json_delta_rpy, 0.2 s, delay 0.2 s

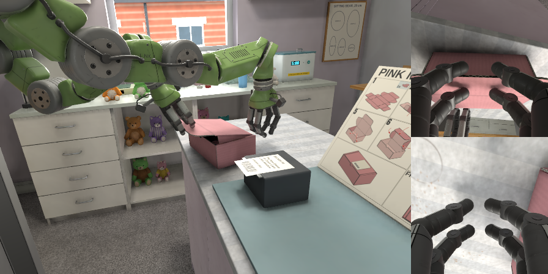R 688 -24 916, 12 9 -99, -99 -6 -13, 12, tips 19 -14 147, 18 14 146, -18 15 147, -18 -14 147. L 422 28 968, 44 0 -90, -1 100 0, 26, tips 19 21 147, 18 -21 147, -18 -21 147, -18 21 147. Base. Camera 167 -678 1208, 39 85 -35, 90 -44 -5

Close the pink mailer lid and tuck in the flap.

{"right": {"position": {"x": -11.5, "y": 12.6, "z": -0.2}}, "left": {"position": {"x": 0.0, "y": 0.3, "z": 0.0}, "grip": 0.20}}
